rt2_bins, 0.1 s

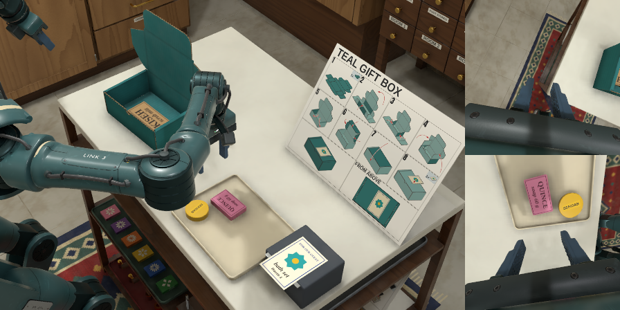R 450 -327 105, 0 0 -100, -100 5 0, 62. L 404 267 155, 42 4 -90, 8 -100 0, 30. Base. Camera -211 -1088 1108, 49 52 -70, 72 -70 -1

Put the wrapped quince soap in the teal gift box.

0 126 115 128 128 128 128 112 128 128 128 128 128 128 185 128 128 128
